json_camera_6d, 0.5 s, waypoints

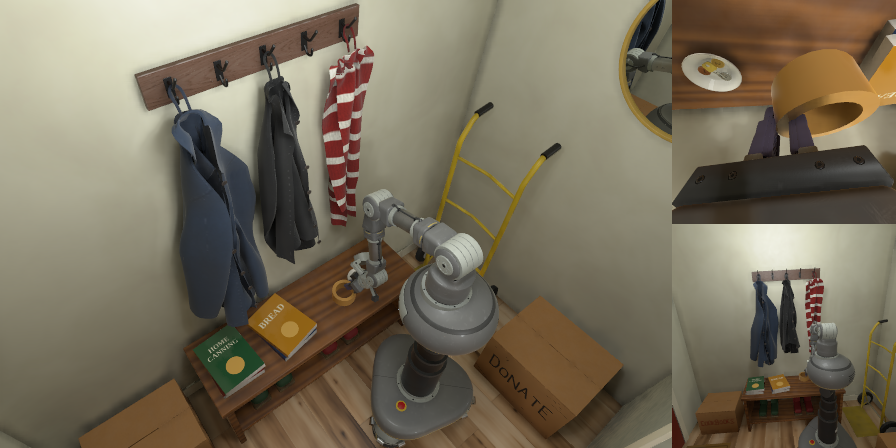R 59 268 1975, -46 26 85, -62 58 -52, 17. Camera 1839, 2 -65 -76
{"arm": {"position": [0.059, 0.268, 1.975], "rotation": [0.628, 0.770, 0.112, -0.624, 0.585, -0.519], "gripper": 0.017}}

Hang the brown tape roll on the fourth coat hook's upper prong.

{"arm": {"position": [0.056, 0.159, 1.854], "rotation": [0.628, 0.770, 0.112, -0.624, 0.584, -0.520], "gripper": 0.000}}
